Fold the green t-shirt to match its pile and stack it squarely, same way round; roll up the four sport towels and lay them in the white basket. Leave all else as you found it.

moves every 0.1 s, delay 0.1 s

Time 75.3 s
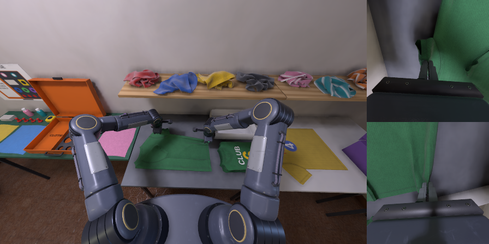C548 R537690372501597524505476597004e567572319 L455682388502594533495533406002e403591320 E500548

R500496494507500499500 L499486483505500500500
R500496493507500500500 L499486482504500500500
R501496493507500500500 L499486481505500500500
R501497493507500500500 L499487481505500500500
R500497493506500500500 L499488481504500500500e494487487
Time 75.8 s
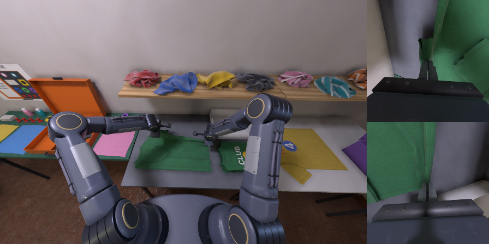C548 R537688370502594535505465593004e559566317 L454675380502591541495541409002e400583315 E500548

R501497493506500499500 L499489481504500500500e494489488
R501498493506500499500e489496498 L500491481504500500500
R501499492506500500500e505501500 L500494481504500500500
R501499493507501500500e521505502 L499498481504500500500
R501499494507500500500 L500501480503500500500
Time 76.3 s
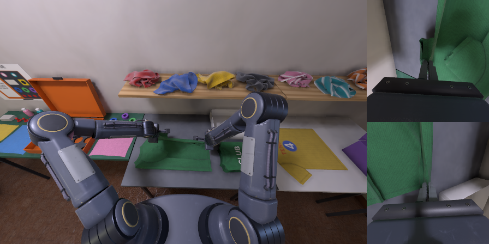C548 R537687366503588547504453588004e556563315 L454671369502587549495549413002e397575307 E500548

R500500493507500500500 L500504480502500500500
R499501493507500500500 L499508480
R499501493507500500500 L499510480501500500500
R500502493506500500500 L499511481
R500502493506500500500 L499512481501500500500
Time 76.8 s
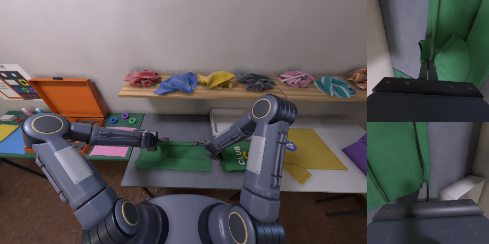C548 R537688362503582557504443582004e565568317 L453675359502586551495551414002e395576306 E500548

R500502493506500500500 L500512481
R499502493506500500500 L500512481501500500500
R500503494505500500500 L499512482501500500500
R500503494505500500500 L499513483
R500504494505500500500 L500514483
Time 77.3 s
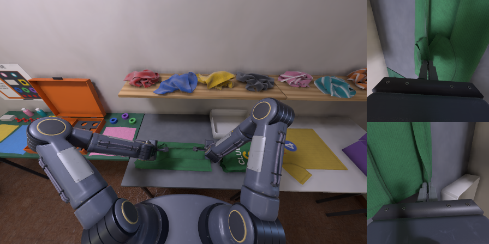C548 R536689359503576565504435576004e568574320 L453682349502585552496552415002e392583307 E500548

R499504495505500500500 L500514484
R499503496 L500511487
R500502496502500500500 L500508490
R501500498502500500500 L500504495
L500501498
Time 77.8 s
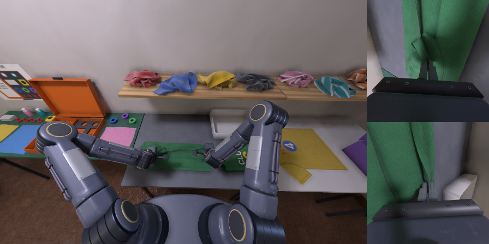C548 R536691357503572569504431572004e569579323 L453688343502585552496552415002e390589309 E500548

R500500499 Le498504500
hold
hold
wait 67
L500500497
R500499499500500499500 L500500494499500500500
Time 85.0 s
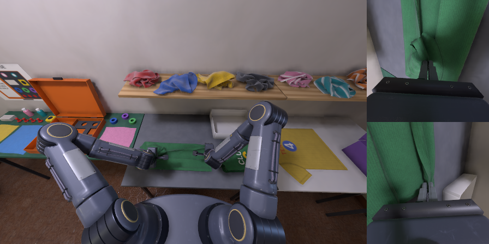C548 R536691357503572569504431572004e568579323 L452688343502585552496552415002e389591309 E500548

R500498499 L500500493
R501498499499500500500 L501500493499500500500
L501501493
R501499499499500500514 L500501494499500500515
R500499499 L500500496
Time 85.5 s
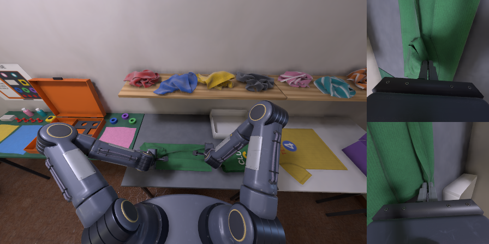C548 R536691357504573568503432573004e568578323 L453689340502586551496551414002e389591309 E500548

hold
hold
hold
hold
hold
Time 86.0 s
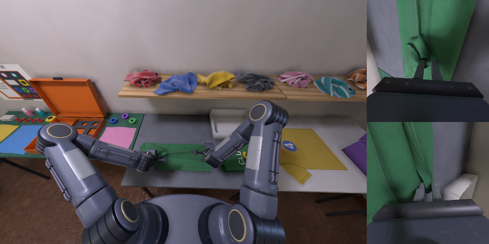C548 R536691357504573568503432573018e568578323 L452689339502587550496550414017e389591309 E500548

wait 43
R500499498 L500500498
R500500493499500500500 L500500493499500500500
R500500486497500500500 L500501487497500500500
R500500480495500500500 L499501482496500500500
R499500476494500500500 L499501479495500500503
R499498477491500501500 L500498481493500500503
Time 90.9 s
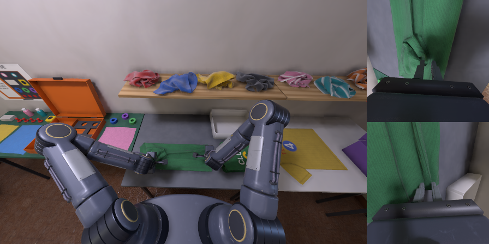C548 R536691351504577564503436577018e568576322 L452690333502589546496546411017e389590309 E500548

R500494480488500501503 L500494485491500501504
R500487483487500500500 L499488488490500501500
R500482485487500500504 L499483489490500500504
R499482489489500501500e486466473 L500482492491500500500
R499486494492500501500e486475479 L501485496494500500500
